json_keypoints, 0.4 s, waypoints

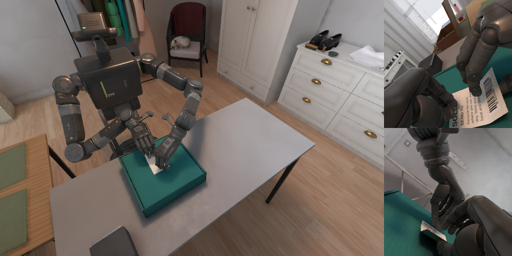R 530 -6 109, 71 0 -70, 70 2 71, 18, tips 15 29 125, 21 62 126, 4 62 125, -12 62 122, -27 64 110. L 606 -1 99, 7 -25 -97, -25 93 -26, 0, tips 13 -43 122, 22 -51 126, 4 -51 125, -13 -51 122, -28 -52 110. Base. Camera 1069 -138 782, -59 38 -71, 56 83 -1
{"right": {"points": [444.4, -5.3, 193.5, 516.4, -5.9, 95.6, 543.0, -5.3, 122.6], "thumb": [15.0, 29.2, 124.5], "index": [20.9, 62.1, 125.5], "middle": [4.4, 62.1, 125.5], "ring": [-12.4, 62.4, 121.7], "little": [-27.4, 64.2, 109.7]}, "left": {"points": [598.0, 28.7, 214.8, 603.8, 7.9, 96.3, 608.8, -10.8, 101.5], "thumb": [13.5, -43.4, 122.1], "index": [22.0, -51.0, 125.9], "middle": [3.9, -50.5, 125.3], "ring": [-12.7, -50.8, 121.8], "little": [-28.0, -52.4, 109.6]}, "base": [0.0, 0.0, 0.000]}

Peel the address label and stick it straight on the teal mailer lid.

{"right": {"points": [444.3, -5.3, 193.0, 516.5, -5.9, 95.4, 542.7, -5.3, 121.9], "thumb": [15.4, 29.2, 124.5], "index": [21.0, 62.2, 125.5], "middle": [4.5, 62.2, 125.4], "ring": [-12.4, 62.5, 121.8]}, "left": {"points": [595.5, 26.3, 211.5, 601.3, 5.4, 93.0, 606.3, -13.2, 98.2], "thumb": [14.1, -43.7, 122.0], "index": [22.4, -49.2, 125.0], "middle": [4.1, -49.1, 124.5], "ring": [-12.7, -50.9, 121.8], "little": [-27.9, -52.5, 109.6]}, "base": [0.8, 0.4, 0.001]}
